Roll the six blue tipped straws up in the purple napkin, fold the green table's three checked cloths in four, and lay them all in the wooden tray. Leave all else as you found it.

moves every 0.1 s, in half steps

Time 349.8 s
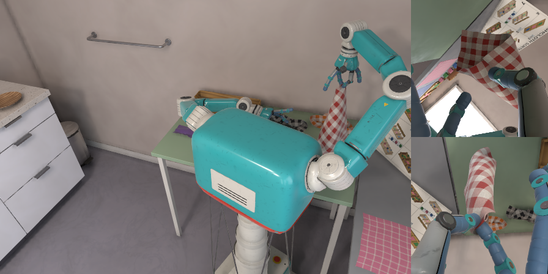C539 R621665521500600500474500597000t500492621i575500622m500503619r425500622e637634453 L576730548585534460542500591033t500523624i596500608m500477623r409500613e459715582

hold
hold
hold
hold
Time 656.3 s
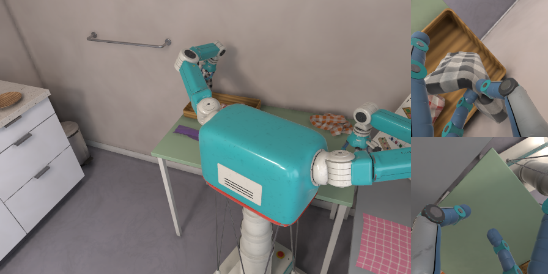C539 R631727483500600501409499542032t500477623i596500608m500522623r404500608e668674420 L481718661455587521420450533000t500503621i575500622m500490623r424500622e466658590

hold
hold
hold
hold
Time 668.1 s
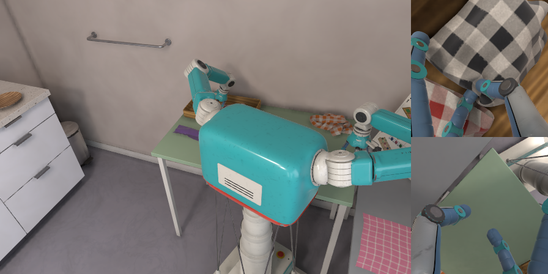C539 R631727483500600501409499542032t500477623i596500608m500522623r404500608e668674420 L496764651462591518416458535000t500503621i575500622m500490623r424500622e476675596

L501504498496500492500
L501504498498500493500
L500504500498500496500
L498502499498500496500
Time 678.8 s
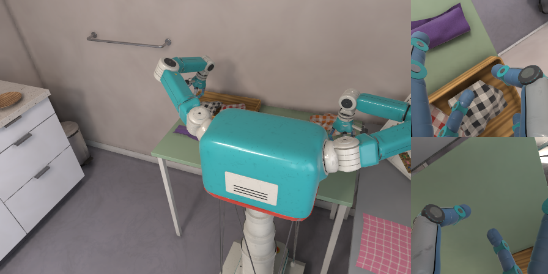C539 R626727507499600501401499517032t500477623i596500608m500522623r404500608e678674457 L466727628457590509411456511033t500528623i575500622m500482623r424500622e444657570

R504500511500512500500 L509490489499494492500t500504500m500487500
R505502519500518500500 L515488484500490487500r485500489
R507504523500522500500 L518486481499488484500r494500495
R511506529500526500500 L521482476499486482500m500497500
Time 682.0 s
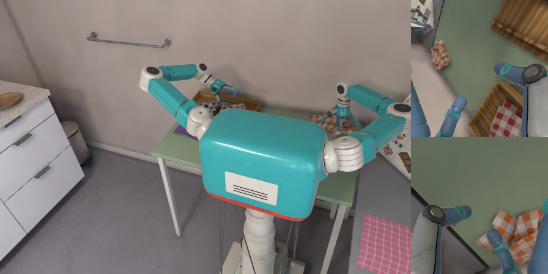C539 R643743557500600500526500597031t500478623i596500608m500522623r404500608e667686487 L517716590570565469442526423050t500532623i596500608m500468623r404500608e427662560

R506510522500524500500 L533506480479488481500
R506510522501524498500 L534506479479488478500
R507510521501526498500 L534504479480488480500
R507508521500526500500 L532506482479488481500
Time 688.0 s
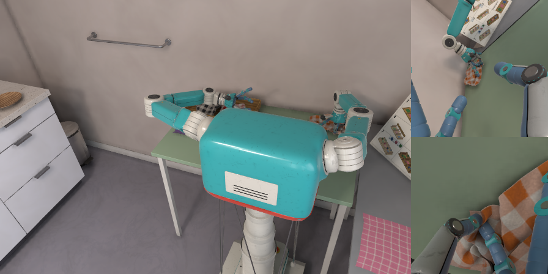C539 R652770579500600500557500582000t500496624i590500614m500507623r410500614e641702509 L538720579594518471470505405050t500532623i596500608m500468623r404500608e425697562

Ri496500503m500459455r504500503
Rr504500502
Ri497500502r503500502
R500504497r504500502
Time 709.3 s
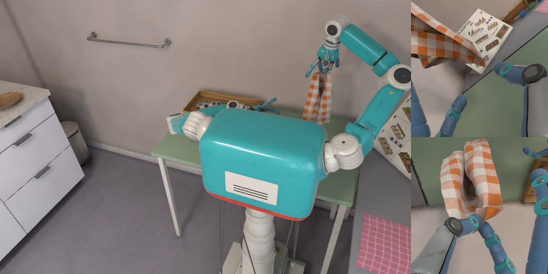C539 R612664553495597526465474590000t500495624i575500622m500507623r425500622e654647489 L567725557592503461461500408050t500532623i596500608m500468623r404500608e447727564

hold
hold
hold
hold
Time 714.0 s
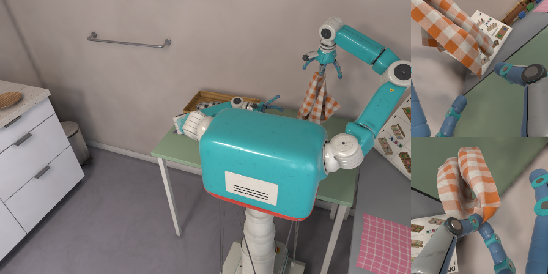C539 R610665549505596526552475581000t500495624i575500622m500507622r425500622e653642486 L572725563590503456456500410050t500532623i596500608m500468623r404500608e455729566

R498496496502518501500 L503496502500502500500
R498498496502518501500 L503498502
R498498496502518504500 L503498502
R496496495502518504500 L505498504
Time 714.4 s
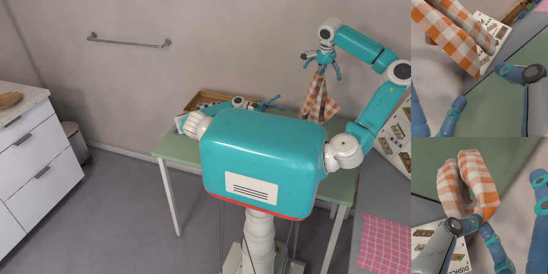C539 R610665549507596527565475572000t500495624i575500622m500507622r425500622e652641486 L573725564589503455455500411050t500532623i596500608m500468623r404500608e456729567

R496496495500518503500 L505498504502502501500
R498496496500518503500 L502498504e505492506
R498498496500520503500 L502498504e504494505
R498498496500520503500 L503498502e505498504
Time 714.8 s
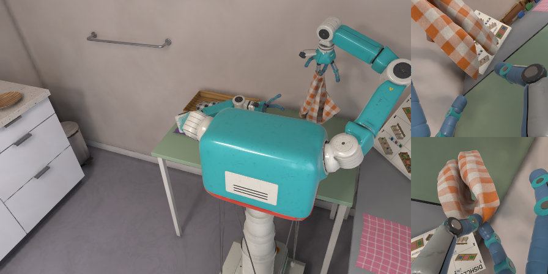C539 R610665548508596526574477563000t500495624i575500622m500506622r425500622e652640486 L574726565589504454454500411050t500532623i596500608m500468623r404500608e458728568

R496498495500518503500 L503498502500502500500
R498496496500518503500 L502496504
R498496496500518503500e496490495 L503496502
R496496495500518503500 L503498502
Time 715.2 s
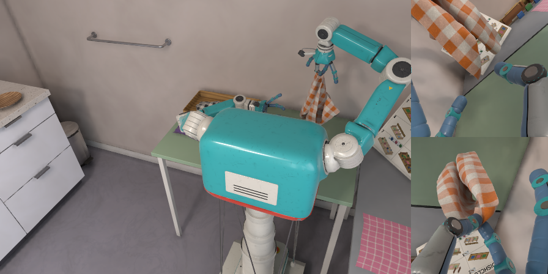C539 R609665548510596524584479550000t500495624i575500622m500506622r425500622e651639485 L575726566588504454454500411050t500532623i596500608m500468623r404500608e459728568

R498496493500518503500 L503498502500502500500
R498498496500516503500 L502498501
R500498497500512503500 L502498501
R500498497502508501500
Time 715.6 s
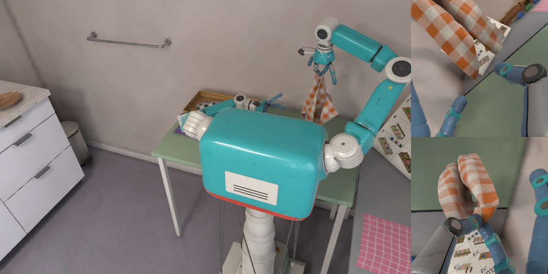C539 R609665547511597523589480541000t500495624i575500622m500506622r425500622e650638485 L575726567588504453453500412050t500532623i596500608m500468623r404500608e460728568

R500496497500504500500
hold
hold
hold
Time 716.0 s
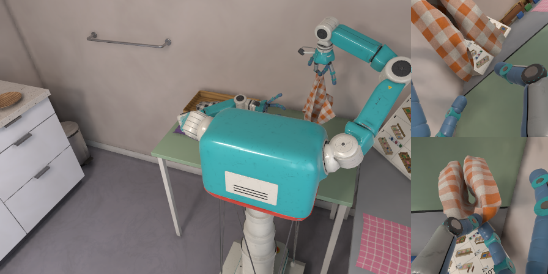C539 R609665547511597523590480540000t500495624i575500622m500506622r425500622e650638485 L575726567588504453453500412050t500532623i596500608m500468623r404500608e460728568

hold
hold
hold
hold
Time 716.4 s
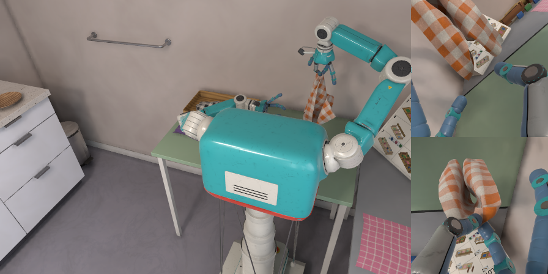C539 R609665547511597523590480540000t500495624i575500622m500506622r425500622e650638485 L575726567588504453453500412050t500532623i596500608m500468623r404500608e460728568

hold
hold
hold
hold
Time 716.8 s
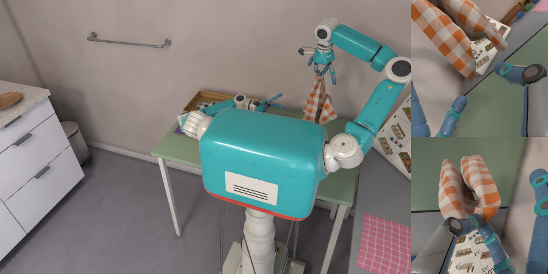C539 R609665547511597523590480540000t500495624i575500622m500506622r425500622e650638485 L575726567588504453453500412050t500532623i596500608m500468623r404500608e460728568

hold
hold
hold
hold
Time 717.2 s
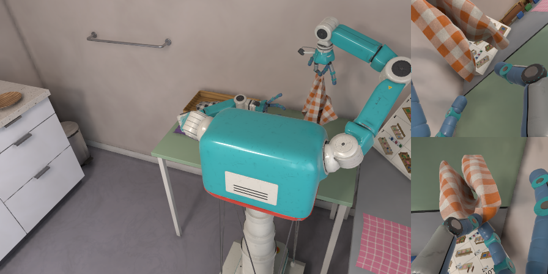C539 R609665547511597523590480540000t500495624i575500622m500506622r425500622e650638485 L575726567588504453453500412050t500532623i596500608m500468623r404500608e460728568

hold
hold
hold
hold
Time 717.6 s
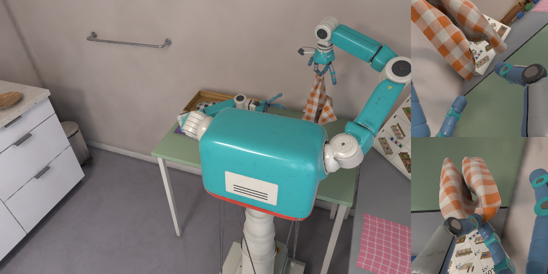C539 R609665547511597523590480540000t500495624i575500622m500506622r425500622e650638485 L575726567588504453453500412050t500532623i596500608m500468623r404500608e460728568

hold
hold
hold
hold
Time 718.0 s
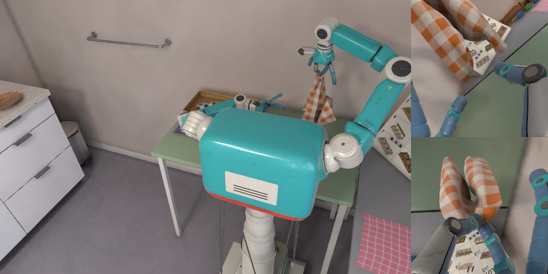C539 R609665547511597523590480540000t500495624i575500622m500506622r425500622e650638485 L575726567588504453453500412050t500532623i596500608m500468623r404500608e460728568

hold
hold
hold
hold
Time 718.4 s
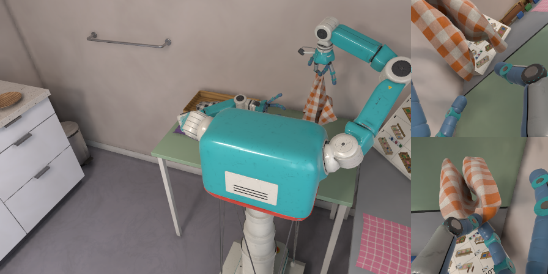C539 R609665547511597523590480540000t500495624i575500622m500506622r425500622e650638485 L575726567588504453453500412050t500532623i596500608m500468623r404500608e460728568

hold
hold
hold
hold
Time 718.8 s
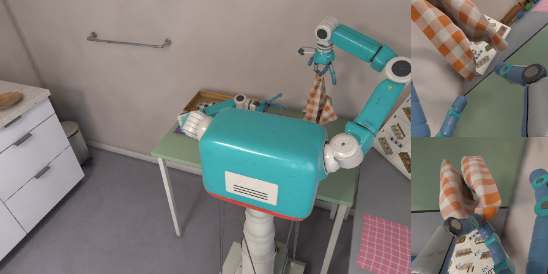C539 R609665547511597523590480540000t500495624i575500622m500506622r425500622e650638485 L575726567588504453453500412050t500532623i596500608m500468623r404500608e460728568

hold
hold
hold
R500498497500498500500 L501498498501502498500
R498498496500494500500 L501498498502502497500
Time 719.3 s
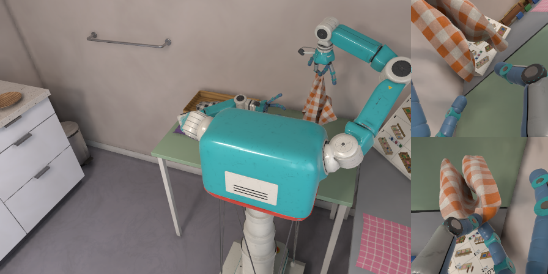C539 R609665547511597523589480541000t500495624i575500622m500506622r425500622e650638485 L576726567588503452452501412050t500532623i596500608m500468623r404500608e460728568

R498498496501492498500 L501498498505502496500
R500496497500490497500 L502500497506504495500
R500496497498486499500 L504500498508506493500
R498498496498484499500 L504500498508504493500
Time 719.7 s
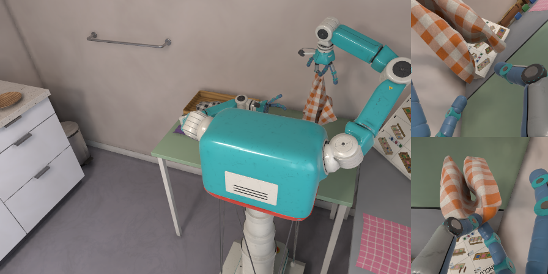C539 R609665547510597524585480549000t500495624i575500622m500506622r425500622e651639485 L576726567586502449449507414050t500532623i596500608m500468623r404500608e463730568

R499498494500486497500 L504500498509504495500
R499496494501486498500 L502500497509506495500
R500496497501484498500 L504500498509506492500
R500498497500484497500 L504500498509506492500
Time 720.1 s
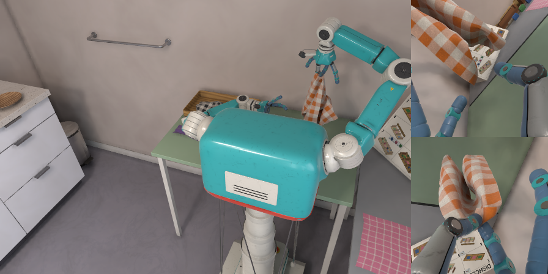C539 R609665546508596525578478559000t500495624i575500622m500506622r425500622e652639485 L577727567584501446447515417050t500532623i596500608m500468623r404500608e465731567

R498498496500486497500 L504500498509504495500
R499496494500486497500 L502498497509504495500
R499496494498484499500 L504500498508506493500
R498498496498484499500 L504500498508506493500
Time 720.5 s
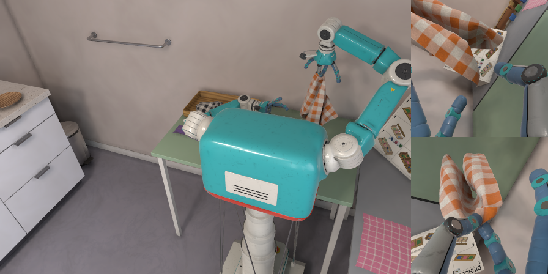C539 R609664546507597525571477567000t500495624i575500622m500506622r425500622e653640485 L578728566582500443444523420050t500532623i596500608m500468623r404500608e468732567

R500498497500486497500 L504500498508504493500
R499496494500486497500 L504500498509504495500
R499496494500486497500 L505500496509506495500
R500498497500484497500 L505500496508506493500
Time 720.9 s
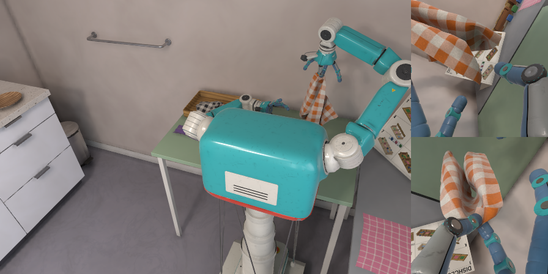C539 R609664545507597525563476574000t500495624i575500622m500506622r425500622e653641484 L579728566580500440443530424050t500532623i596500608m500468623r404500608e471733567

R500498497498484499500 L504500498508506493500
R498496496498486499500 L501500498509506495500
R499496494501486498500 L502500497509504495500
R499498494501488498500 L502500497508504493500
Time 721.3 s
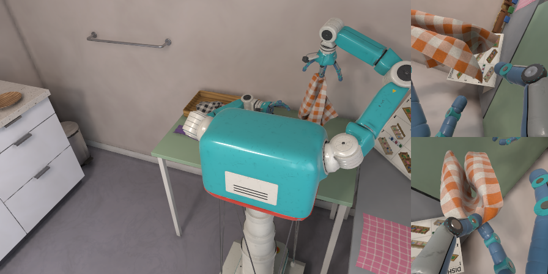C539 R609665545505596526553476581000t500495624i575500622m500506622r425500622e654642484 L580729566577500437441538429050t500532623i596500608m500468623r404500608e474733567

R500498497498490499500 L502498497
R498498499498494499500 L501498498502502497500
hold
R500496497
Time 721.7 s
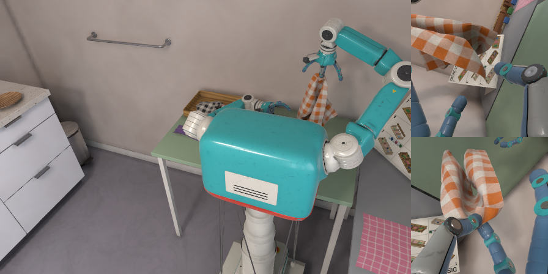C539 R609665545504597525550476583000t500495624i575500622m500506622r425500622e654642484 L580729566576500435441541430050t500532623i596500608m500468623r404500608e475734567

R500496497500498500500
hold
hold
hold
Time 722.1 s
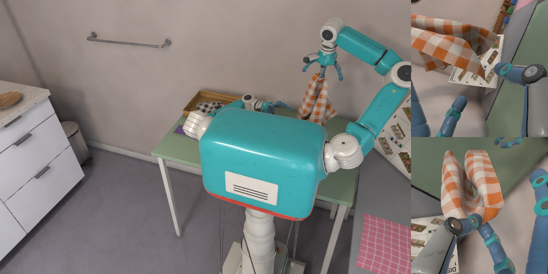C539 R609665545504597525549476584000t500495624i575500622m500506622r425500622e654642484 L580729566576500435441541430050t500532623i596500608m500468623r404500608e475734567

hold
hold
hold
hold
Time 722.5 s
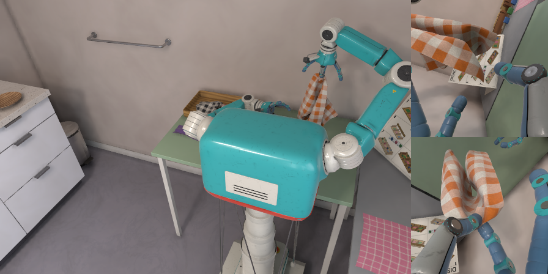C539 R609665545504597525549476584000t500495624i575500622m500506622r425500622e654642484 L580729566576500435441541430050t500532623i596500608m500468623r404500608e475734567

hold
hold
hold
hold
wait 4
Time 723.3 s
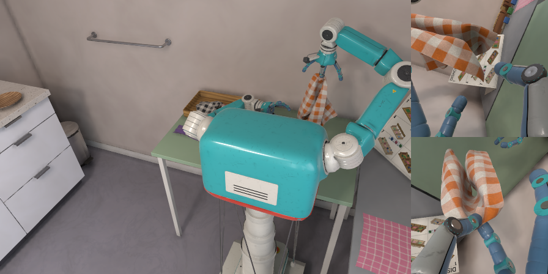C539 R609665545504597525549476584000t500495624i575500622m500506622r425500622e654642484 L580729566576500435441541430050t500532623i596500608m500468623r404500608e475734567

hold
hold
hold
L504498498
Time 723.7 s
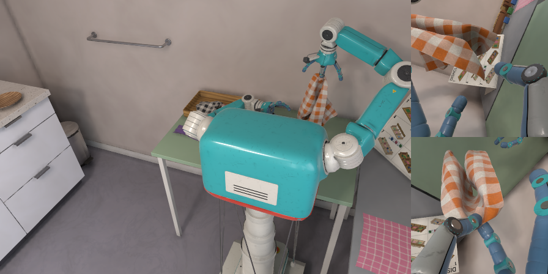C539 R609665545504597525549476584000t500495624i575500622m500506622r425500622e654642484 L580729566576500435441540430050t500532623i596500608m500468623r404500608e475734567

L509498495
L513498493503500500500
L517500491e512494504
L522502492
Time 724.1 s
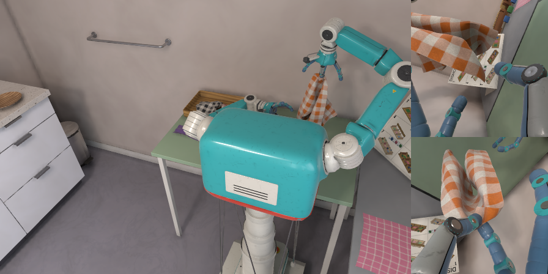C539 R609665545504597525549476584000t500495624i575500622m500506622r425500622e654642484 L584730564576500435441541431050t500532623i596500608m500468623r404500608e478733567

L523502490
L523500487
L523498487
L521498486
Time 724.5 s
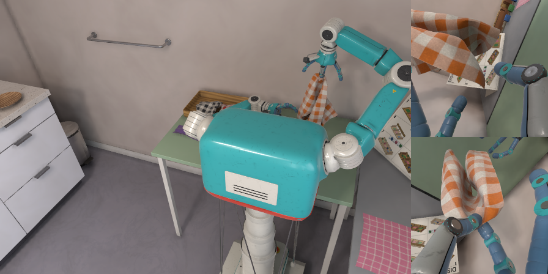C539 R609665545504597525549476584000t500495624i575500622m500506622r425500622e654642484 L589730562576500435441541431050t500532623i596500608m500468623r404500608e482733567

L521498483
L519498482
L515498484
L511496489
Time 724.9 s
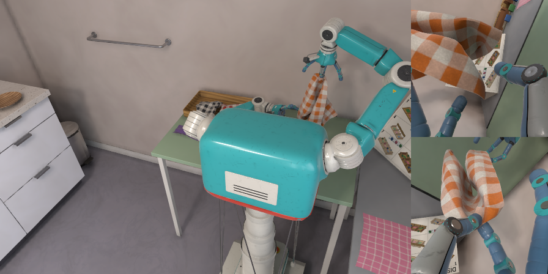C539 R609665545504597525549476584000t500495624i575500622m500506622r425500622e654642484 L593730559576500435441541430050t500532623i596500608m500468623r404500608e485734566

L509496492
hold
L500498497
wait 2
L501496498t500496500m500505500
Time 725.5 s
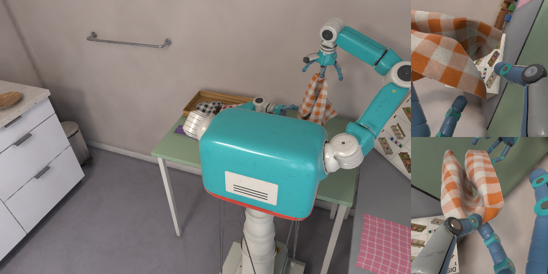C539 R609665545504597525549476584000t500495624i575500622m500506622r425500622e654642484 L594730558576500435441541431050t500532623i596500608m500468623r404500608e486734566

L502496497t500495500
Lt500495500m500505500
L500498497t500495500m500506500
Lt500495500m500505500
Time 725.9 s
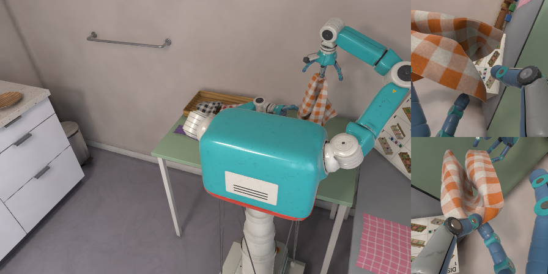C539 R609665545504597525549476584000t500495624i575500622m500506622r425500622e654642484 L594730558576500435441541431038t500526623i596500608m500474623r404500608e486734565

Lt500495500m500506500
Lt500495500m500506500
Lt500495500m500506500
Lt500495500m500506500
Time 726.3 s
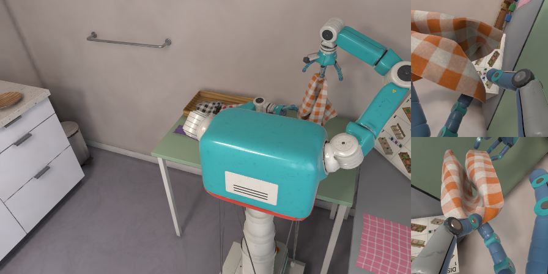C539 R609665545504597525549476584000t500495624i575500622m500506622r425500622e654642484 L594730558576500435441541431025t500519623i596500608m500481624r404500608e486734565

Lt500495500m500506500
Lt500495500m500506500
Lt500495500m500506500
Lt500495500m500506500
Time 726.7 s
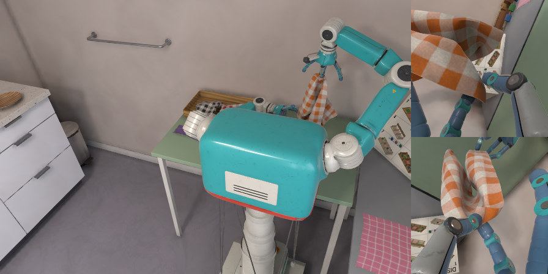C539 R609665545504597525549476584000t500495624i575500622m500506622r425500622e654642484 L594730558576500435441541430012t500513623i596500608m500487624r404500608e486734565

Lt500495500m500506499
Lt500495500m500507499
Lt500495500m500506500
Lt500495500m500506501
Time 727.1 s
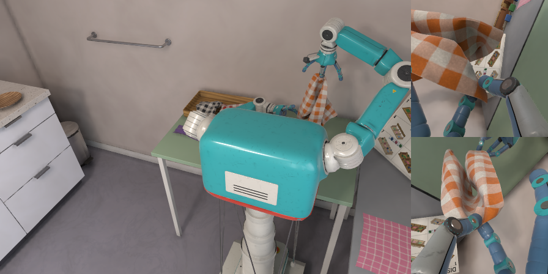C539 R609665545504597525549476584000t500495624i575500622m500506622r425500622e654642484 L594730558576500435441541430001t500508623i596500608m500493623r404500608e486734565

Lt500494499m500507501
Lt500492499m500508500
Lt500493498m500509498
Lt500482489i498500502m500529484r502500502
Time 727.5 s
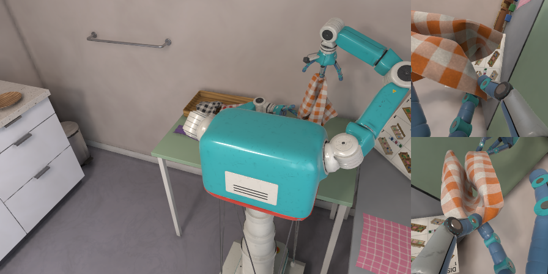C539 R609665545504597525549476584000t500495624i575500622m500506622r425500622e654642484 L594730558576500435441541431000t500506626i596500608m500493628r404500608e486734565

Lt500470476i497500503m500547462r504500504
Lt500463465i495500504m500554442r505500504
Li495500504r506500505
Li495500504r505500504
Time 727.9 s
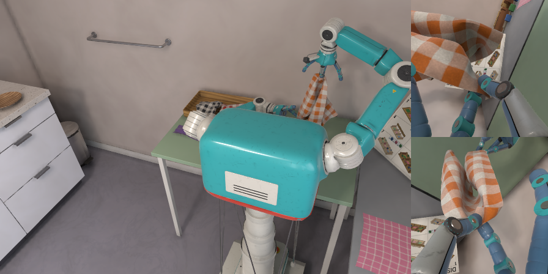C539 R609665545504597525549476584000t500495624i575500622m500506622r425500622e654642484 L594730558576500435441541431000t500507626i593500611m500496627r408500612e486734565

Li495500504r505500504
Li494500504r505500503
Li494500504
Li494500504r503500502
